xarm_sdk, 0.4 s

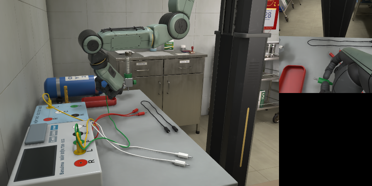R 458 6 86, 30 -52 -80, -90 12 -41, 0, tips 22 42 129, 26 67 132, 8 54 76, -14 52 67. Base. Camera 470 1000 385, -15 -95 -29, -99 15 0
arm.set_servo_cartesian([458.2, 5.6, 86.1, -153.0, -25.6, -109.8])
arm.set_gripper_position(0)
arm.move_thumb(22.4, 41.9, 128.6)
arm.move_index(26.2, 67.5, 131.6)
arm.move_middle(8.4, 53.8, 75.9)
arm.move_ring(-13.7, 52.1, 67.1)
base.move(0.0, 0.0, 0.0)

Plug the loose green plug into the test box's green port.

arm.set_servo_cartesian([465.6, 8.3, 106.0, -143.0, -16.4, -124.9])
arm.set_gripper_position(1)
arm.move_thumb(24.4, 56.9, 120.6)
arm.move_index(27.3, 51.6, 121.3)
arm.move_middle(8.3, 53.8, 75.9)
arm.move_ring(-13.7, 52.1, 67.0)
base.move(0.1, 0.0, 0.0)
